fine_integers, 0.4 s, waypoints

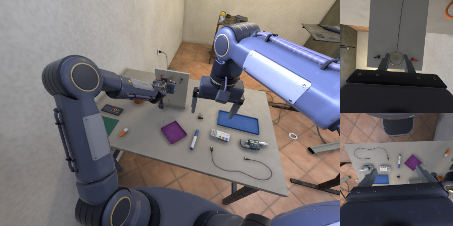R 373 -52 387, 0 0 -100, 0 100 0, 110. L 667 160 249, 90 -5 -42, 6 100 0, 37. Camera 48 17 740, 63 14 -77, 22 -98 0
37329,-5187,38730,17,-31396,6,11000,66741,15995,24853,565,20082,-343,3744

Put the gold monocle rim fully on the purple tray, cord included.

37361,-5093,38741,11,-31412,4,11000,64188,15953,26353,479,20064,-293,3485
